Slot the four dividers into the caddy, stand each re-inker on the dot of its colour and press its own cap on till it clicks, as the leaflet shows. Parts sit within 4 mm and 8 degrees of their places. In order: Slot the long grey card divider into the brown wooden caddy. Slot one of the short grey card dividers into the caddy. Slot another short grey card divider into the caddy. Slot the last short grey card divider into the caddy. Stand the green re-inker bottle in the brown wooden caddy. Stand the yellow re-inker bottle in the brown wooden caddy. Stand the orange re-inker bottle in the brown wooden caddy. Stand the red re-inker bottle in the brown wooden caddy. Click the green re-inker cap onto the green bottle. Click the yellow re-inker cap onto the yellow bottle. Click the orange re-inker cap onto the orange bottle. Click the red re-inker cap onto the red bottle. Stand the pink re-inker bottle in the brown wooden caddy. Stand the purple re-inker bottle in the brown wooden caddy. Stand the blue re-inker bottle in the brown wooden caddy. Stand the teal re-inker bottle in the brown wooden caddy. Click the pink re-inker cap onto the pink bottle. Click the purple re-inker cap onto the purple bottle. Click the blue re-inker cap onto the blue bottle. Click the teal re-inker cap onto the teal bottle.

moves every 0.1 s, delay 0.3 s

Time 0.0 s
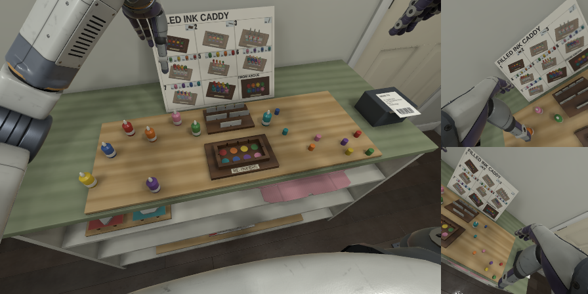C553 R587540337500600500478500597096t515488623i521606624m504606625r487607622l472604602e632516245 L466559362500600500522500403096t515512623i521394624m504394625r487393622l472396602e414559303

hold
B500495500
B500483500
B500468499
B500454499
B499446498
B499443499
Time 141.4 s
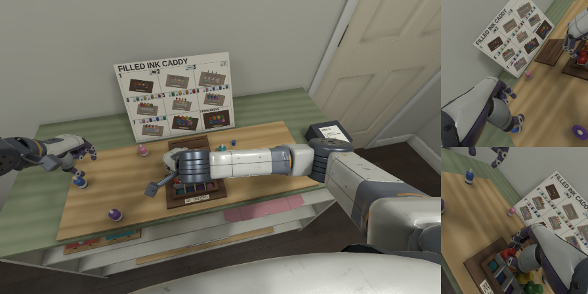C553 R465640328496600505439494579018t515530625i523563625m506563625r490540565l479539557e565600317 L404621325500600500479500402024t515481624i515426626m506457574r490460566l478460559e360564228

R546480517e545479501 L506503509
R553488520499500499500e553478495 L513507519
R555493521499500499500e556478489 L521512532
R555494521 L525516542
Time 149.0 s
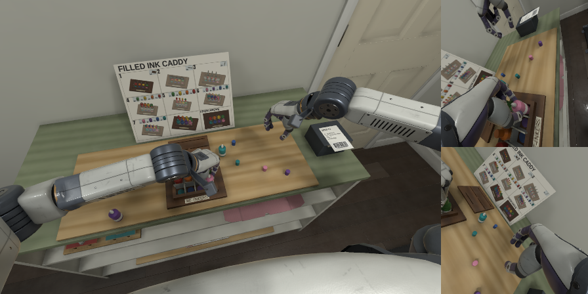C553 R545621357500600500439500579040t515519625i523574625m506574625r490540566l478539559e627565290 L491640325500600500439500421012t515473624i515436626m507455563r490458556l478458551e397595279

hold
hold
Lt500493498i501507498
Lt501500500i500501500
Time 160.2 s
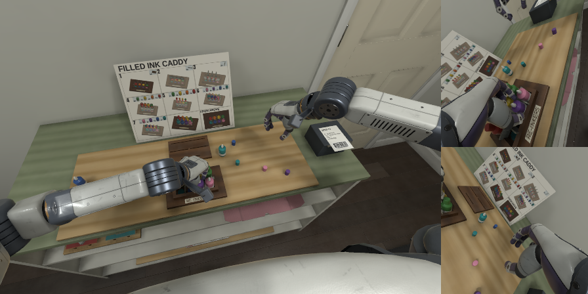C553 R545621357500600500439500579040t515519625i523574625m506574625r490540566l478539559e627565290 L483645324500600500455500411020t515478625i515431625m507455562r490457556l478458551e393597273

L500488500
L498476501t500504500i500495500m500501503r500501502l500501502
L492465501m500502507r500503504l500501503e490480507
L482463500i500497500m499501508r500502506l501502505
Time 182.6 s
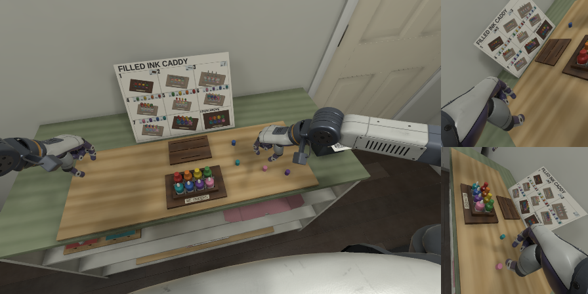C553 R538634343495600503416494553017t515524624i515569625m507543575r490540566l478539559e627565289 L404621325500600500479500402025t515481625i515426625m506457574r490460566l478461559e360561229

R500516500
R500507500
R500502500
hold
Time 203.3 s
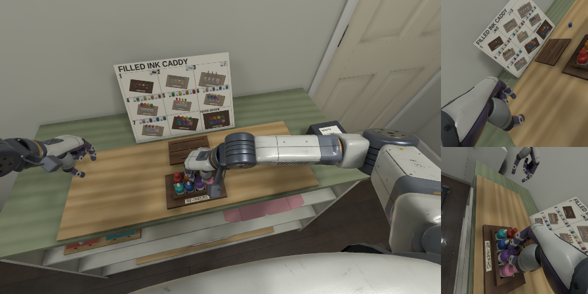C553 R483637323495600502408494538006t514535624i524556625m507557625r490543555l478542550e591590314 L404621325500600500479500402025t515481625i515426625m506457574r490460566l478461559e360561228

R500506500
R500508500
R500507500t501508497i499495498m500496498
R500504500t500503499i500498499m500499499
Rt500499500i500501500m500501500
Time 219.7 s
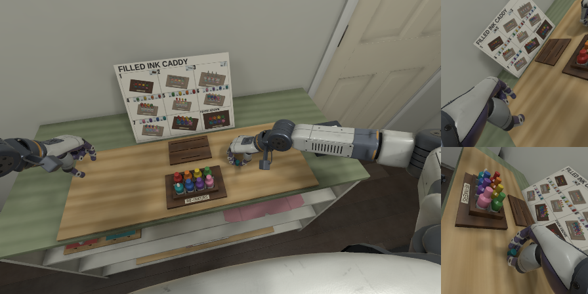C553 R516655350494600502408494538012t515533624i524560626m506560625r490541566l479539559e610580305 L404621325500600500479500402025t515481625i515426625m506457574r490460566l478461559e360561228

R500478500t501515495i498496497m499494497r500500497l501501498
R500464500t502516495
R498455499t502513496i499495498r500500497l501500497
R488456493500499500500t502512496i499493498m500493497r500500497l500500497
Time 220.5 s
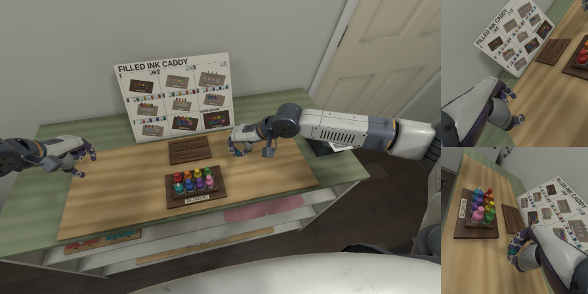C553 R514637349494600503408494538007t515535624i524556625m506558625r490541562l479539556e612574306 L404621325500600500479500402025t515481625i515426625m506457574r490460566l478461559e360561228

R450500470500497500500t502514495r500501497l500501498
R451500471500497500500l500501498
R451500470t502515495
R452500471500498500500i499492497r499501499l500501499e456515516
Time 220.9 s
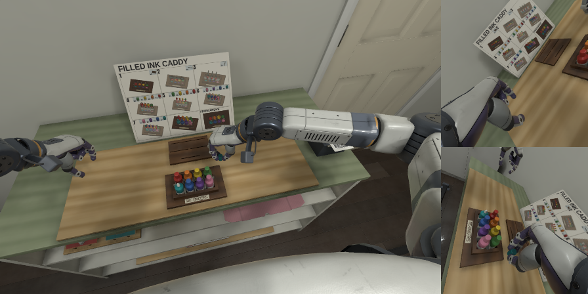C553 R497631338494600502407494535007t515535624i524556625m506557625r490540559l479540553e603577313 L404621325500600500479500402025t515481625i515426625m506457574r490460566l478461559e360561228

R454501472500498500500t502515495m499492496
R465505479500498500500t502516495r500501499
R477509486m500491496r500501499
R489508493
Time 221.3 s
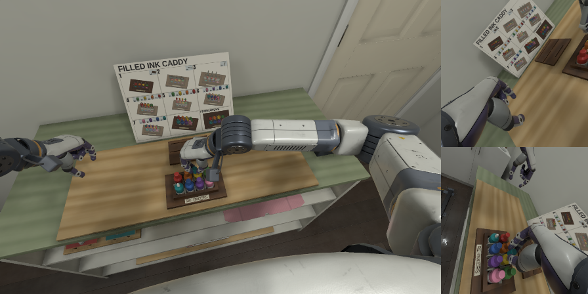C553 R478631326494600502405494532006t515535624i524556625m506558625r490541557l478541551e586585319 L404621325500600500479500402025t515481625i515426625m506457574r490460566l478461559e360561228

Rt503516494i497492497
Rt503517494
R500500500
hold
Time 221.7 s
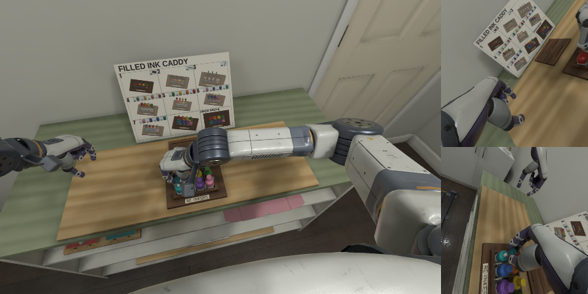C553 R467634320495600502405494530006t515536624i525556625m507557625r490543556l478542551e575589321 L404621325500600500479500402025t515481625i515426625m506457574r490460566l478461559e360561228

hold
hold
R500500500
hold
hold
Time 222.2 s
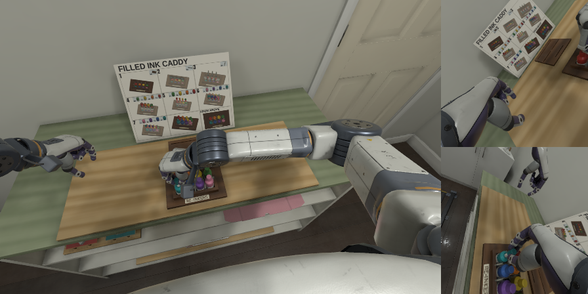C553 R467634320494600502405494530006t515536624i523556625m507557625r490543556l478542551e575590321 L404621325500600500479500402025t515481625i515426625m506457574r490460566l478461559e360561228

R500504500
R500508500
R500511500
R500509500
R500507500
R500506500
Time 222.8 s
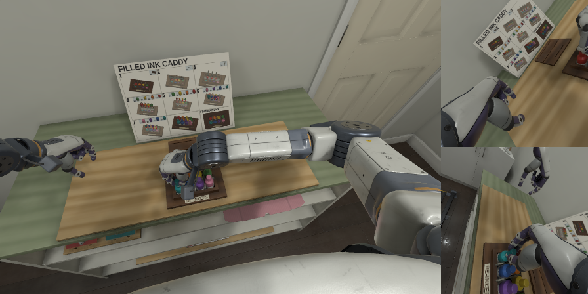C553 R467636320494600502405494530006t515536624i523556625m507557625r490543556l478542551e575590321 L404621325500600500479500402025t515481625i515426625m506457574r490460566l478461559e360561228

R500506500
R500507500
R501508500
R501511500
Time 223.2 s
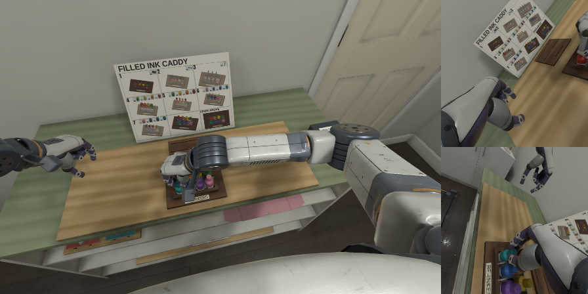C553 R467639320494600502405494530006t515536624i523556625m507557625r490543556l478542551e575592320 L404621325500600500479500402025t515481625i515426625m506457574r490460566l478461559e360561228

hold
hold
R501504500
R501499500
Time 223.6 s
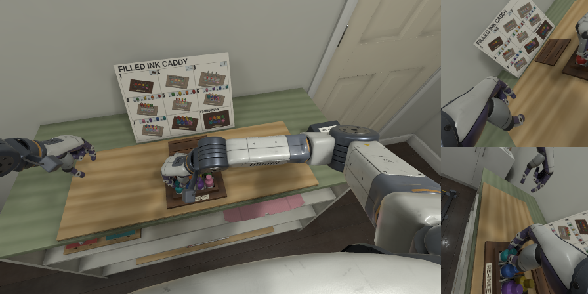C553 R466640320493600502405493530006t515536624i523556625m507557625r490543556l478542551e575593320 L404621325500600500479500402025t515481625i515426625m506457574r490460566l478461559e360561229

R501494500
R500491500
R500491500m499490495
R500495500
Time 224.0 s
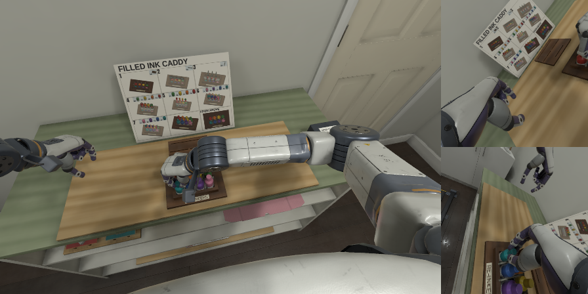C553 R467639320494600502405494530006t515536624i523556625m507557625r490543556l478542551e576592319 L404621325500600500479500402025t515481625i515426625m506457574r490460566l478461559e360561228

hold
hold
hold
hold
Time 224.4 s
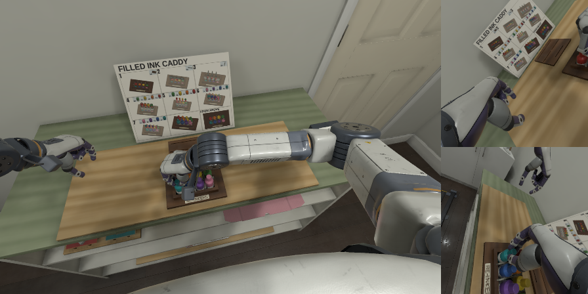C553 R467637320494600502405494530006t515536624i523556625m506557625r490543556l478542551e575591320 L404621325500600500479500402025t515481625i515426625m506457574r490460566l478461559e360561228

R500503500
R500506500
R500508500
R500508500t502513496i499493498m499493497
R500505500t500504499i500498499m500497499
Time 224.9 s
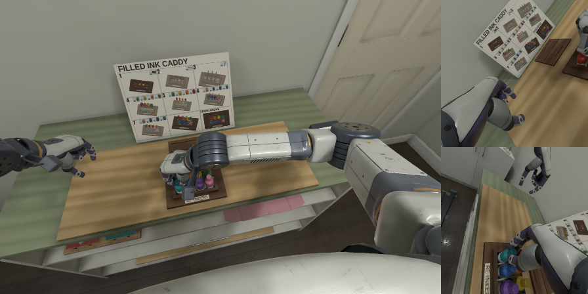C553 R467637320494600502405494530006t515536624i523556625m506557625r490543556l478542551e576591320 L404621325500600500479500402025t515481625i515426625m506457574r490460566l478461559e360561228

Rt500499500i500501500m500501500
Rt500497500i500504500m501504500
Rt500496500i500505500m500505500
hold
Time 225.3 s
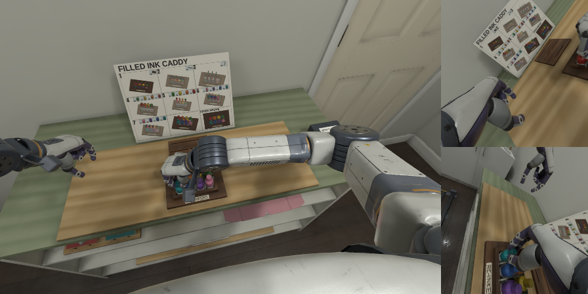C553 R467640320494600502405494530007t515535624i524556625m506557625r490543556l478542551e576593319 L404621325500600500479500402025t515481625i515426625m506457574r490460566l478461559e360561228

Rt500499500i500503500r500500501l500500501
Rm500501500r500500503l501498503
Rr500499504l500499503
Ri500501500r500498507l501498505
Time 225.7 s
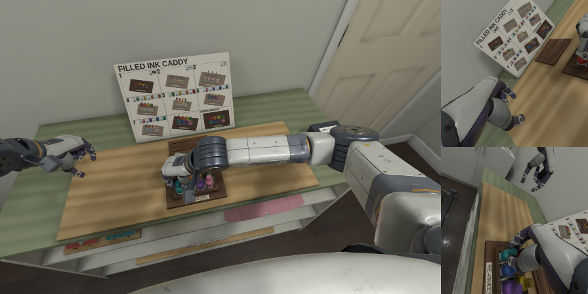C553 R467640320494600502405494530015t515531624i524561625m506562625r490543556l478542551e576593319 L404621325500600500479500402025t515481625i515426625m506457574r490460566l478461559e360561228

Rt500499500r500499504l500499503
Rr500501503l500500502
R500498500r500500502l500500502
R501489500r500500502
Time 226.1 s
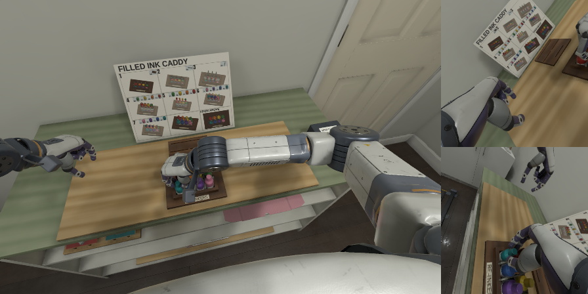C553 R467640320494600502405494530017t515531624i524563625m506563625r490541560l478540555e576593319 L404621325500600500479500402025t515481625i515426625m506457574r490460566l478461559e360561228

R504478502t500494500i500506500m500506500e503486507
R517472509500503500500t500482500i500518500m500518500r500499501l501500501e516481505
R532472515500507499500t500471500i500529500m500524500r500499501l501500501e530479500
R545480521500510499500t500466499i500535499m500530501e541481492
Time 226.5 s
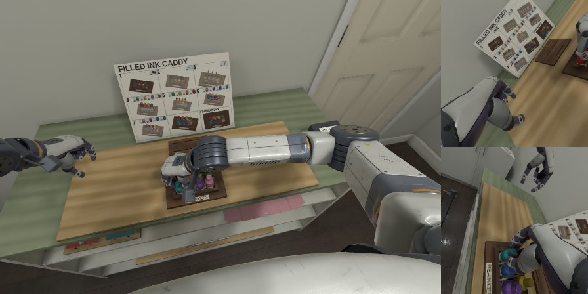C553 R467639320494600502405494530018t515530624i524563625m506563625r490541564l478539558e576592320 L404621325500600500479500402025t515481625i515426625m506457574r490460566l478461559e360561228

R551488524499511499500t500474499i500526499m500527500r500500501
R553494525499512499500t500485498
R553495525499512499500
R553495525499512499500
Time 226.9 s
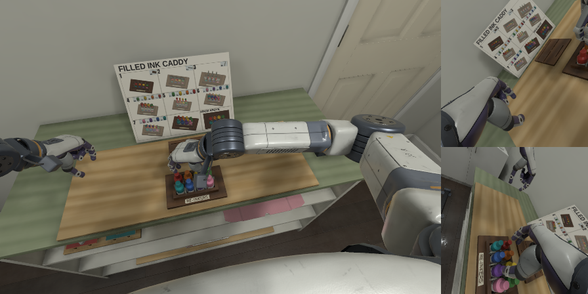C553 R478628325495600503408494538072t515503625i524593626m506588626r490540565l479539559e586584320 L404621325500600500479500402025t515481625i515426625m506457574r490460566l478461559e360561228

R553494525499511498500
R553494525499511498500
R554494526500512499500
R553495526500512499500e530478475
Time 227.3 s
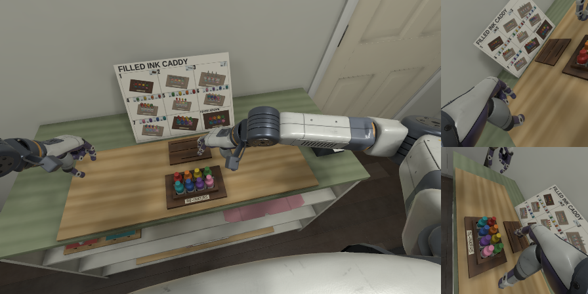C553 R499626335496600502415496553096t515488623i524605625m507606626r490540566l479539559e604578311 L404621325500600500479500402025t515481625i515426625m506457574r490460566l478461559e360561228

R553494525499512499500
R552494525499512499500
R552495525499511499500
R542496520499509499500
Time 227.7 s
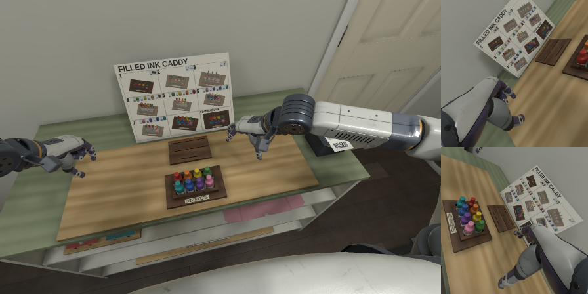C553 R521624346498600502425498566096t515488623i524604625m507606626r490540566l479539559e618570301 L404621325500600500479500402025t515481625i515426625m506457574r490460566l478461559e360561228

R531496515500507499500
R516498508
hold
hold
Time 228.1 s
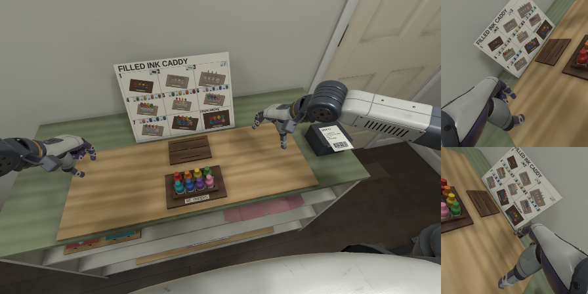C553 R541621355499600500436499576096t515488623i524604625m506606626r490540566l479539559e626563292 L404621325500600500479500402025t515481625i515426625m506457574r490460566l478461559e360561228

R500500500
hold
hold
hold
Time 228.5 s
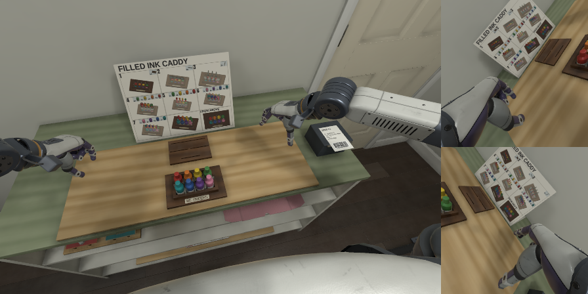C553 R545621357500600501438499578096t515488623i524604625m506606626r490540566l479539559e627562290 L404621325500600500479500402025t515481625i515426625m506457574r490460566l478461559e360561228

hold
hold
hold
hold
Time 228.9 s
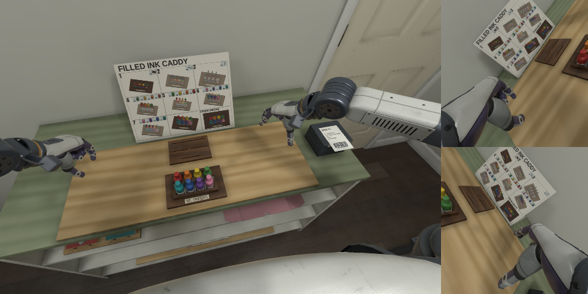C553 R545621357500600501438500578096t515488623i524604625m506606626r490540566l479539559e627562290 L404621325500600500479500402025t515481625i515426625m506457574r490460566l478461559e360561228

hold
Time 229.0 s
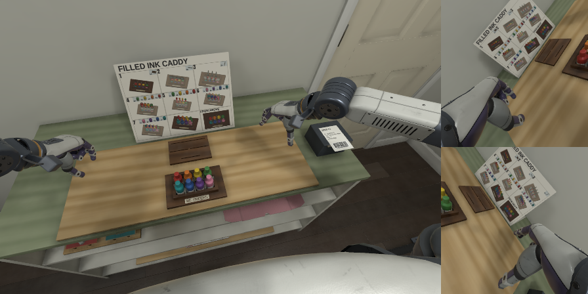C553 R545621357500600501438500578096t515488623i524604625m506606626r490540566l479539559e627562290 L404621325500600500479500402025t515481625i515426625m506457574r490460566l478461559e360561228

hold
hold
hold
hold
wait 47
done
